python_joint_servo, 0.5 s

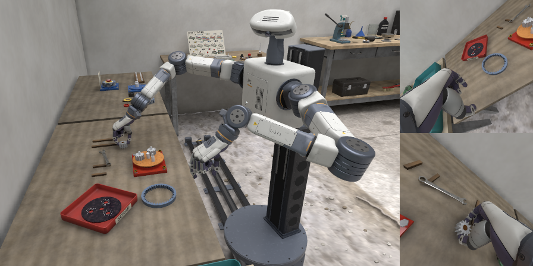R joints 98 49 -120 87 -121 45 -111, 662 -323 28, 0 1 -100, 98 -20 0, 19, tips 15 22 124, 15 69 126, 7 44 64, -10 41 58, -22 41 52. L joints 63 72 -54 126 65 -74 42, 495 276 163, 0 -1 -100, -98 18 0, 32, tips 15 -15 124, 15 -79 125, 6 -43 74, -10 -41 66, -21 -39 60. Torso joints 611. Base. Camera 835 1022 705, -36 -83 -44, -92 40 -1
right.servo_j([1.704, 0.855, -2.101, 1.517, -2.112, 0.788, -1.932])
right.gripper.move(0.019)
right.move_thumb(0.015, 0.022, 0.124)
right.move_index(0.015, 0.069, 0.126)
right.move_middle(0.007, 0.044, 0.064)
right.move_ring(-0.010, 0.041, 0.058)
right.move_little(-0.022, 0.041, 0.052)
left.servo_j([1.106, 1.252, -0.951, 2.196, 1.135, -1.299, 0.735])
left.gripper.move(0.032)
left.move_thumb(0.015, -0.015, 0.124)
left.move_index(0.015, -0.079, 0.125)
left.move_middle(0.006, -0.043, 0.074)
left.move_ring(-0.010, -0.041, 0.066)
left.move_little(-0.021, -0.039, 0.060)
torso.move(0.611)
base.move(0.000, 0.000, 0.000)

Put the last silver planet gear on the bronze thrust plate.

right.servo_j([1.848, 0.867, -2.099, 1.601, -2.011, 0.898, -1.974])
right.gripper.move(0.005)
right.move_thumb(0.016, 0.034, 0.122)
right.move_index(0.017, 0.057, 0.122)
right.move_middle(0.007, 0.045, 0.063)
right.move_ring(-0.011, 0.042, 0.057)
right.move_little(-0.022, 0.042, 0.051)
left.servo_j([1.108, 1.252, -0.950, 2.196, 1.137, -1.301, 0.734])
left.move_index(0.015, -0.080, 0.125)
left.move_middle(0.006, -0.043, 0.073)
torso.move(0.610)
